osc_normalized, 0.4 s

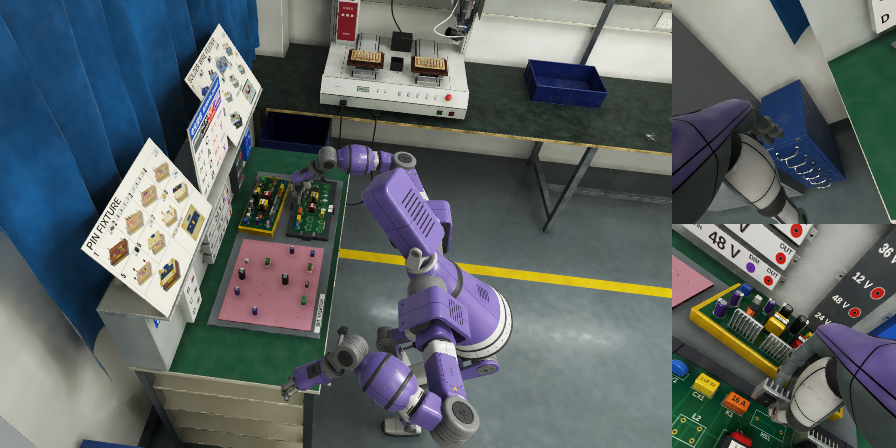R 541 -468 100, 0 0 -100, 100 -4 0, 12, tips 15 32 124, 24 58 125, 7 59 125, -10 44 55. L 420 380 197, 0 0 -100, -97 -26 0, 96, tips 15 12 123, 21 -106 124, 4 -106 125, -13 -107 122. Base. Camera 373 950 1480, 1 -68 -73, -100 -7 6

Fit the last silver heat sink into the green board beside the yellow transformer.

[-0.027, -0.116, -0.158, 0.000, 0.000, 0.000, 1.00, 0.000, 0.000, 0.000, 0.000, 0.000, 0.000, 0.000, 0.000, 0.000, 0.000, 0.000, 0.000, 0.000, 0.000, 0.000, 0.000, 0.000, 0.000, -1.00, 0.000, 0.000, 0.000, 0.000, 0.000, 0.000, 0.000, 0.000, 0.000, 0.000, 0.000, 0.000, 0.000, 0.000, 0.000]
